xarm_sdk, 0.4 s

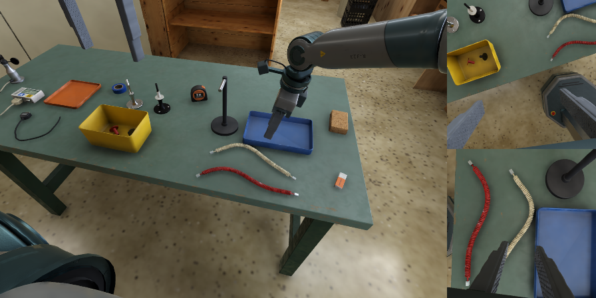R 666 120 142, 4 19 -98, 100 7 6, 45. L 468 449 410, 0 0 -100, 0 -100 0, 128. Camera 128 36 622, 61 28 -74, 41 -91 0
right.set_servo_cartesian([665.5, 120.5, 141.8, 176.7, -10.5, 94.7])
right.set_gripper_position(301)
left.set_servo_cartesian([467.5, 448.7, 410.3, 179.9, 0.0, 0.1])
left.set_gripper_position(850)

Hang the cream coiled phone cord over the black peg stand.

right.set_servo_cartesian([665.7, 130.6, 113.7, 176.8, -11.7, 86.4])
left.set_servo_cartesian([467.4, 448.6, 410.3, 180.0, 0.0, 0.1])
